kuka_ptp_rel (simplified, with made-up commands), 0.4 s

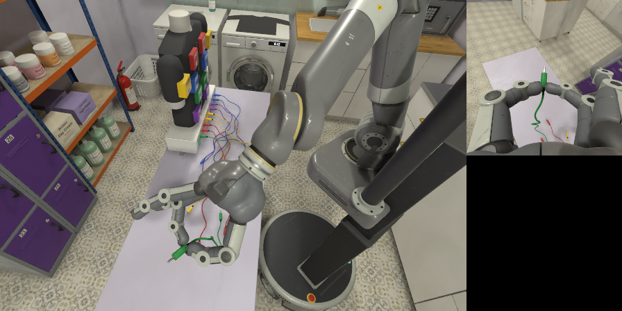R joints -20 17 79 111 132 -20 -57, 56 663 472, -5 79 -61, 97 20 17, 4, tips 0 -15 159, 30 95 176, 0 12 161, -30 102 174. Torso joints 860. Base. Camera -99 689 887, 51 -39 -76, -58 -82 3

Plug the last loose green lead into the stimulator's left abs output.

PTP_REL {A1 5.34, A2 -5.42, A3 -2.09, A4 7.14, A5 -1.99, A6 -1.11, A7 2.50}
GRIP(0.0)
